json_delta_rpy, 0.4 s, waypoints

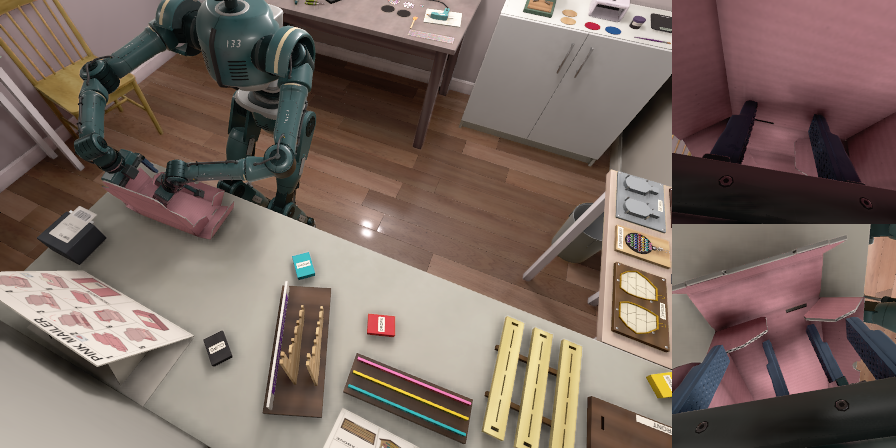R 511 -91 79, -24 11 -96, -97 -10 23, 110. L 490 -48 18, 7 -57 -82, 99 12 0, 50. Base. Camera 884 806 976, -49 -26 -83, -47 88 1

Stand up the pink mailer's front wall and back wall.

{"right": {"position": {"x": -24.2, "y": -4.7, "z": -9.2}, "rotation": {"roll": -0.1, "pitch": 0.6, "yaw": 0.0}}, "left": {"position": {"x": -0.6, "y": -1.0, "z": -15.8}, "rotation": {"roll": 1.0, "pitch": 0.1, "yaw": -0.2}}, "base": {"forward": 0.2, "left": 0.0, "turn_left": 0.0}}
